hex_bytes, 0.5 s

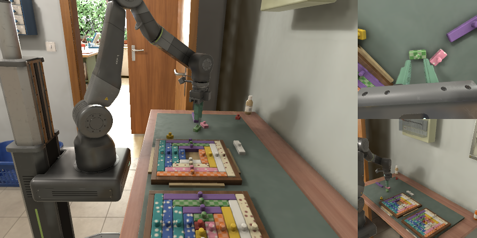R 95 343 932, 0 100 0, 44 0 90, 25. Base. Camera 427, 1 36 93, 100 -4 0

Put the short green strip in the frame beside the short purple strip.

80680598D800800800C5E800800800
